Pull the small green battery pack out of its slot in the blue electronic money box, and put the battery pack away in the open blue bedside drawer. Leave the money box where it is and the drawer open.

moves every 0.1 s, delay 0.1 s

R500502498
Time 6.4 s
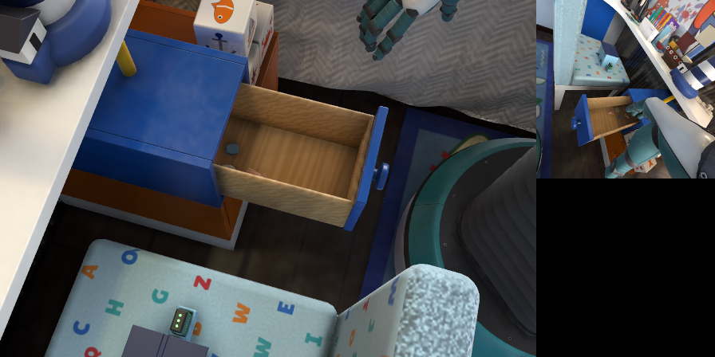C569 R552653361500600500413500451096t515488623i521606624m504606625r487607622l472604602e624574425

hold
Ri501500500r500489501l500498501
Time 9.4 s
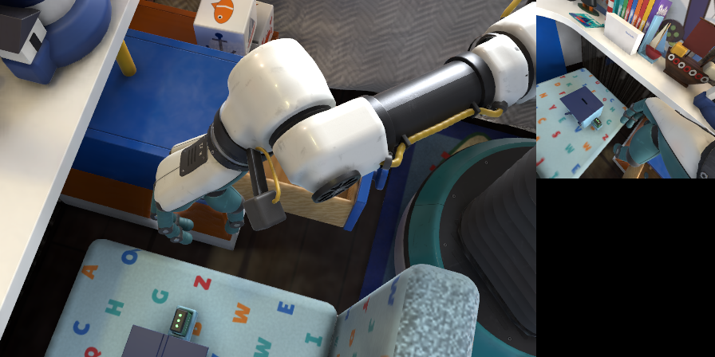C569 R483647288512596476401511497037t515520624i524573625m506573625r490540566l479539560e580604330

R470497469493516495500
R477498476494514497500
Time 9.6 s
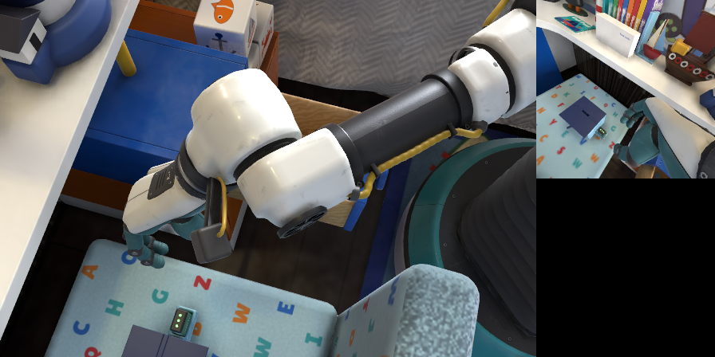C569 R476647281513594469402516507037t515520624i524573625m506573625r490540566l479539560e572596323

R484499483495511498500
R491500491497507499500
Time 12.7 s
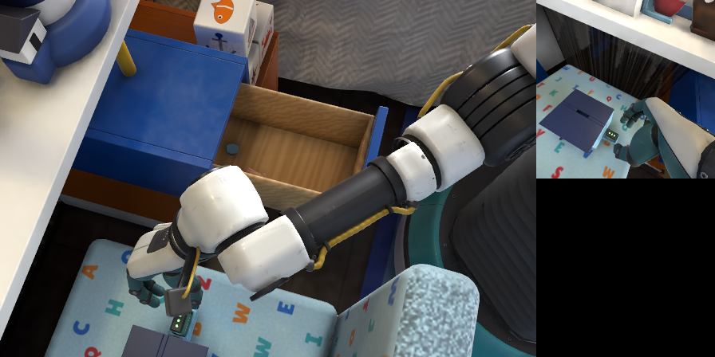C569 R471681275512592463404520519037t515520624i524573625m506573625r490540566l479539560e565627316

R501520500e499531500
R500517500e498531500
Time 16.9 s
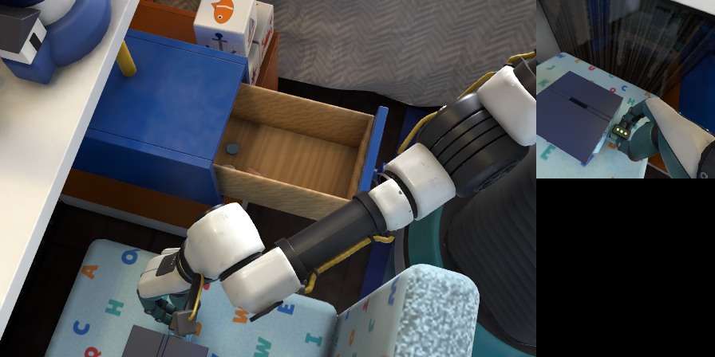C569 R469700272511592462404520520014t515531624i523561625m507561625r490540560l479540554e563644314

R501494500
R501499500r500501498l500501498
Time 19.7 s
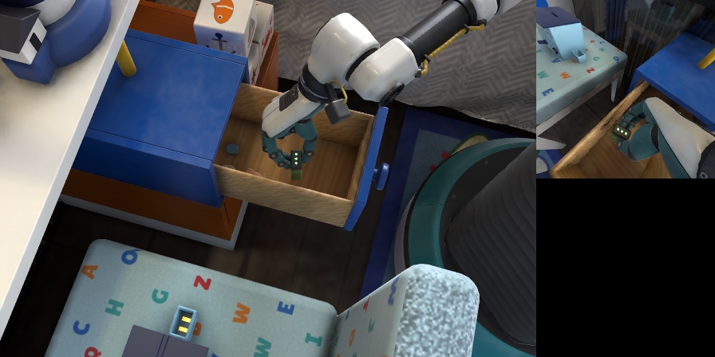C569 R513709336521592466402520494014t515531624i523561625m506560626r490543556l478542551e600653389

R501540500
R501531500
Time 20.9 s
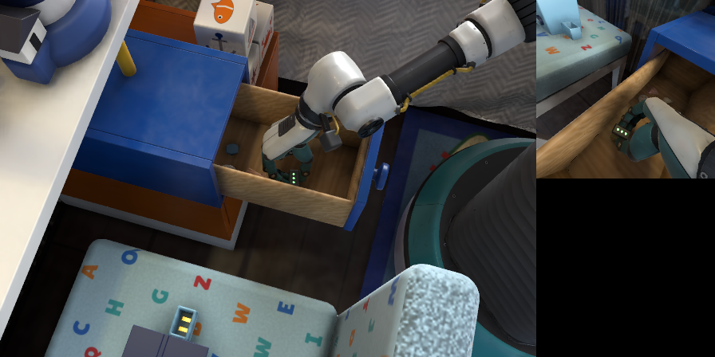C569 R513729336520592466402519494014t515531624i524560625m506560625r490543556l478542551e601659377

Rt500496500i500505500m500505500
Rt500490500i500512500m500513499r500499502l500499501
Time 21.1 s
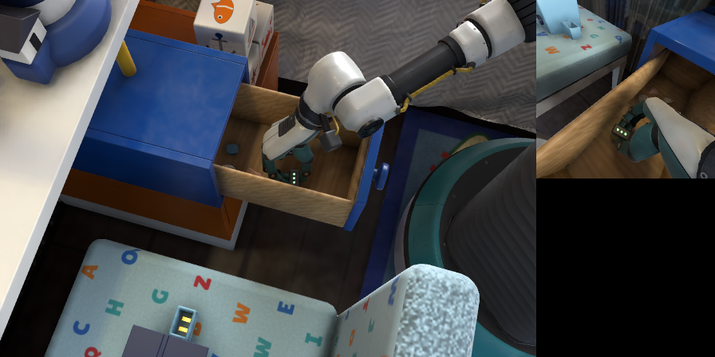C569 R513729336520592467402519494017t516529624i523561625m506561626r490543556l478542551e601659377

Rt500479500i500522500m500523500r500498505l501498505
Rt500483500m500519500r500499504l500499503
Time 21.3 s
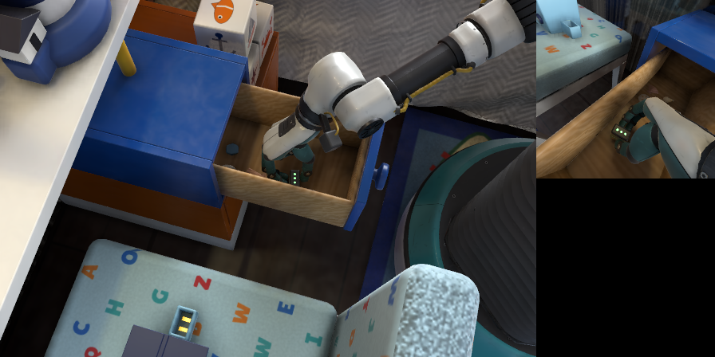C569 R513729336520592467402520494025t516526624i523566625m506566625r490543556l478542551e601659377

Rt499490500i500511500r500498506l501498505
Rr500499505l500499504
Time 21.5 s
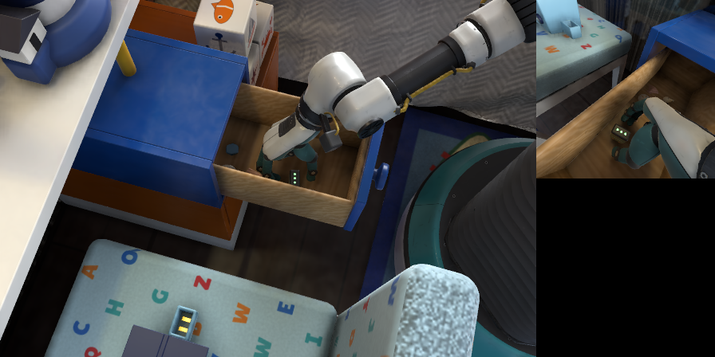C569 R513729336520592467402520494054t516512624i523581625m506581625r490542560l478540554e601659377

hold
R500500500r500500502
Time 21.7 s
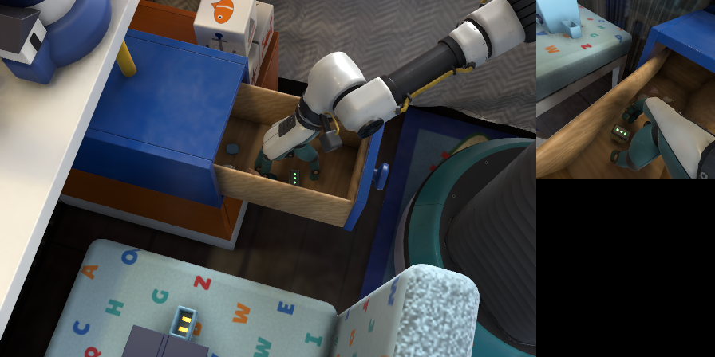C569 R513729336520592467402520494060t515509624i523584625m506584625r490541563l478539557e601659377

Rr500500502l501500501
Rl501500501
hold
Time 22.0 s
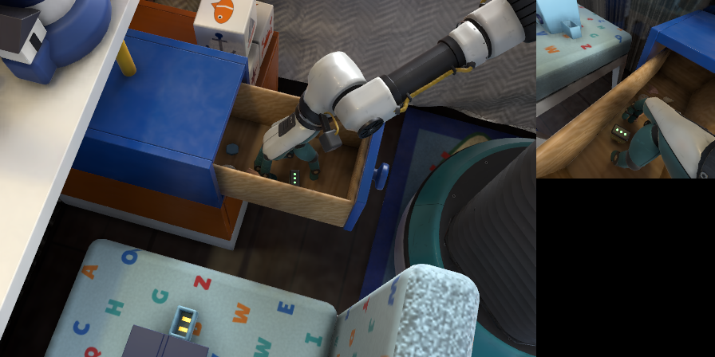C569 R513729336520592467402520494060t515509624i523584625m506585625r490540566l479539559e601659377

R501499500
hold
R501496500
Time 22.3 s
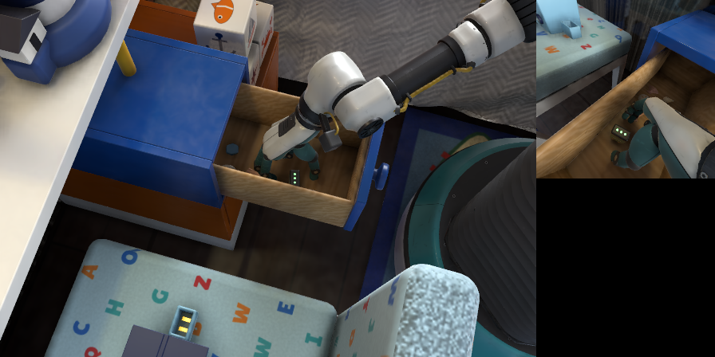C569 R513729336520592467402520494060t515509624i523584625m506585625r490541566l479539559e601659377

R501490499
R500481499
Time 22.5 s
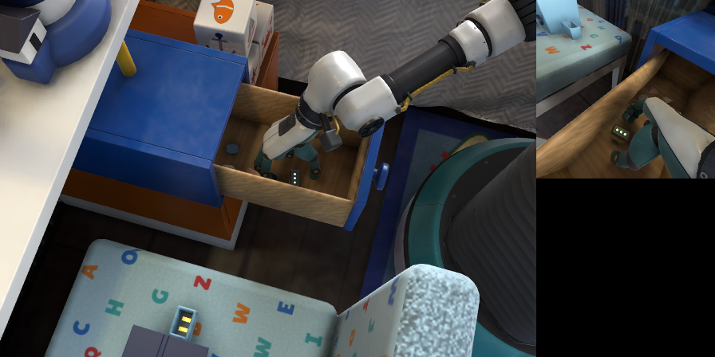C569 R513728336520592467402520494060t515509624i523584625m506585625r490541566l479539559e601659378

R500471500
R500462500
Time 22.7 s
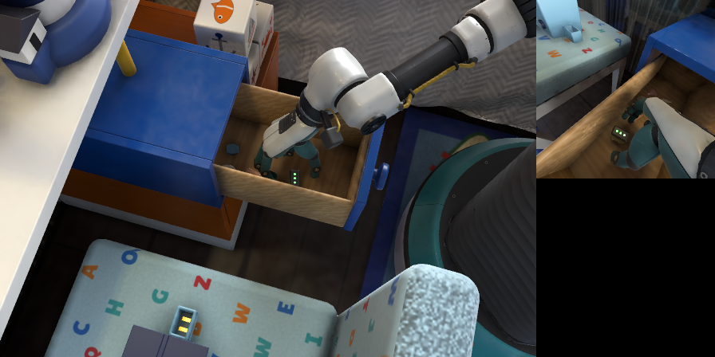C569 R513725336520592467402519494060t515509624i523584625m506585625r490541566l479539559e602658380

R500454499
R500451499
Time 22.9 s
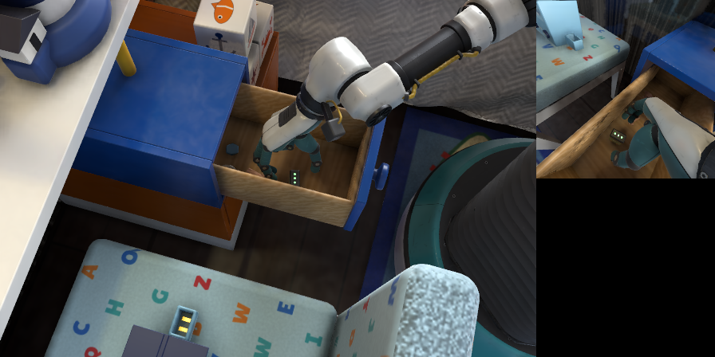C569 R513718336520592467402519494060t515509624i523584625m506585625r490541566l479539559e602656384

R500451500
R501459500
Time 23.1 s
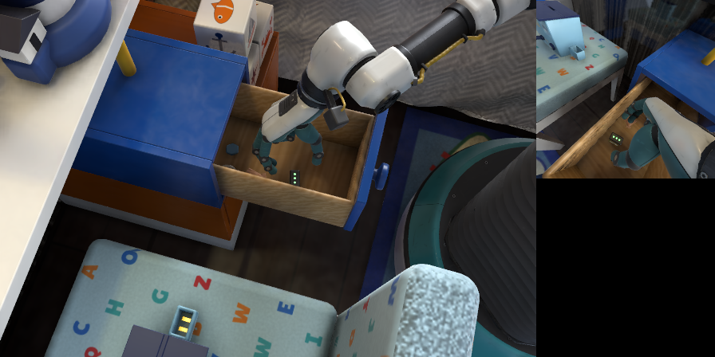C569 R513707336520592467402519494060t515509624i523584625m506585625r490541566l479539559e600653389

R501469499
R501482499
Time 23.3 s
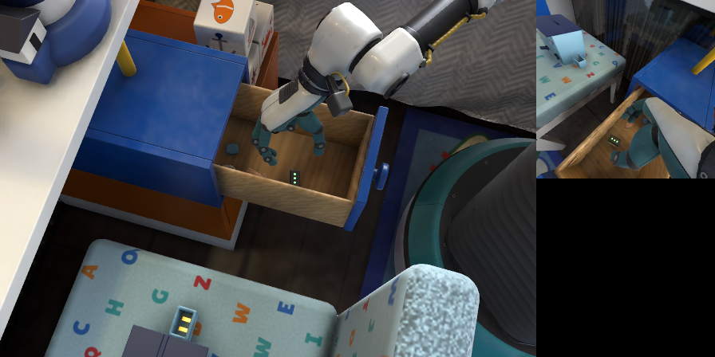C569 R513699336520592467402519494060t515509624i523584625m506585625r490541566l479539559e597648395

R500492499
hold
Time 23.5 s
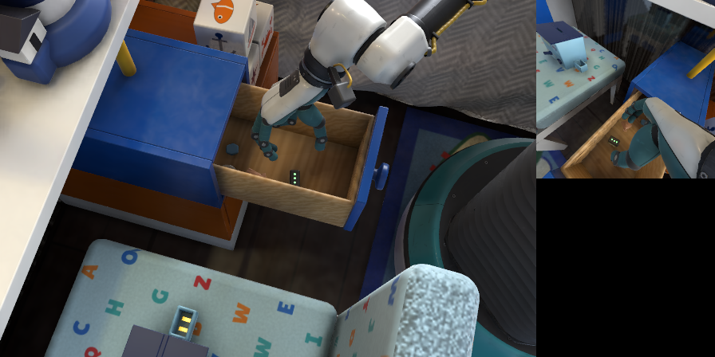C569 R513694336520592467402519494060t515509624i523584625m506585625r490541566l479539559e596645398

hold
hold
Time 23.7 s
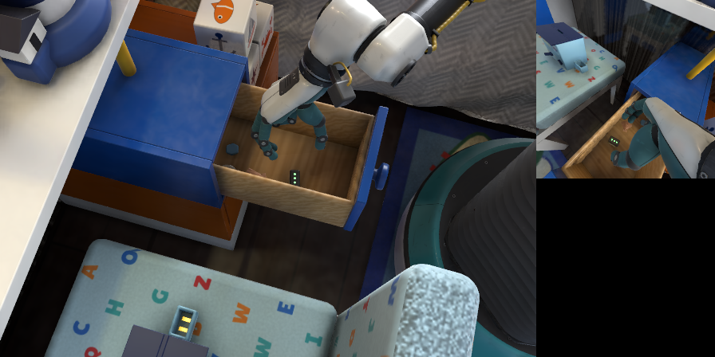C569 R513694336521592467402520494060t515509624i523584625m506585625r490541566l479539559e595645398

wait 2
R500501500
hold
R500500500
hold
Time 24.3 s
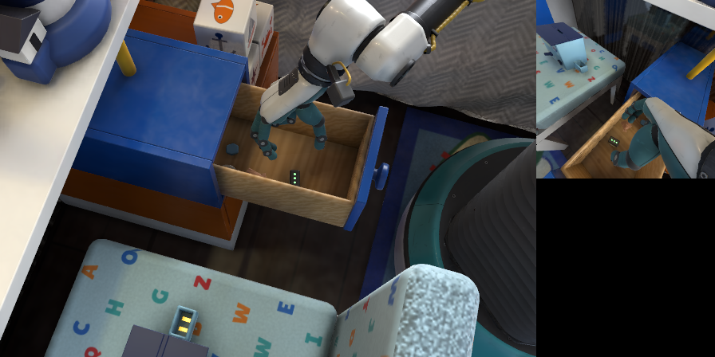C569 R512694336521592467402520494060t515509624i523584625m506585625r490541566l479539559e595645399

hold
hold
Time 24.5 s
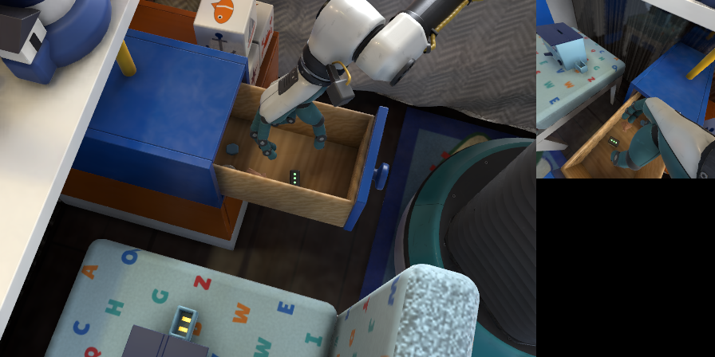C569 R512694336521592467402520494060t515509624i523584625m506585625r490541566l479539559e595645399

hold
hold
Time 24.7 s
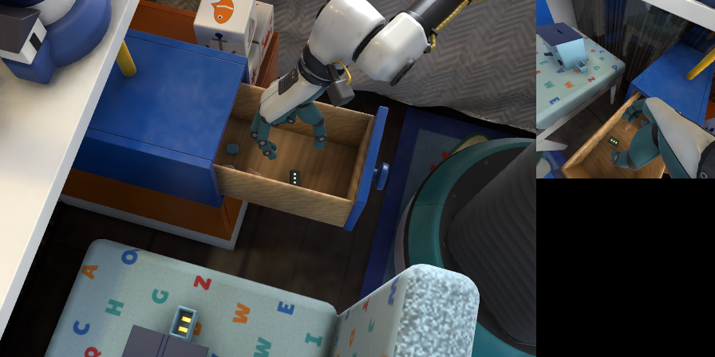C569 R512694336521592467402520494060t515509624i523584625m506585625r490541566l479539559e595645399

hold
hold
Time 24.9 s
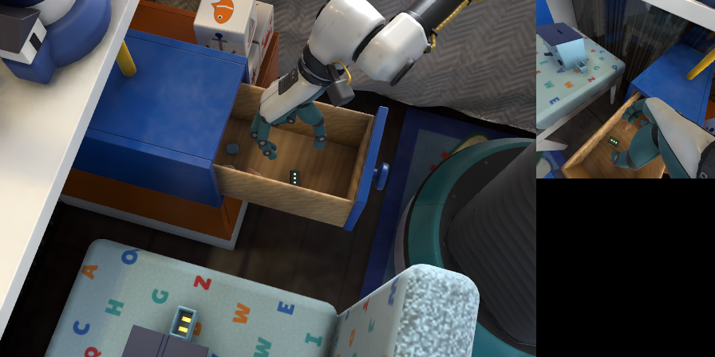C569 R512694336521592467402520494060t515509624i523584625m506585625r490541566l479539559e595645399

hold
hold
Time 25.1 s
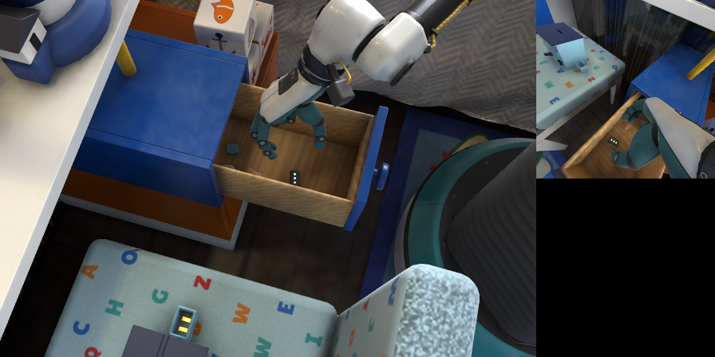C569 R512694336521592467402520494060t515509624i523584625m506585625r490541566l479539559e595645399

done
